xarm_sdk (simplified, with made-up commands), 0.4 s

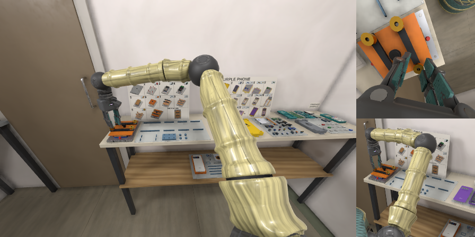R 820 -82 87, -1 0 -100, -31 95 0, 33. Base. Head -35 28. Camera 125 -52 434, 72 -50 -48, -57 -82 0
arm.set_servo_cartesian([819.9, -81.9, 87.2, 179.8, -0.2, -162.2])
arm.set_gripper_position(249)
base.move(0.0, 0.0, 0.0)
head.move(-34.6, 28.5)

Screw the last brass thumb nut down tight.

arm.set_servo_cartesian([829.2, -65.4, 79.3, 179.9, 0.4, -153.7])
base.move(0.0, 0.1, 0.0)
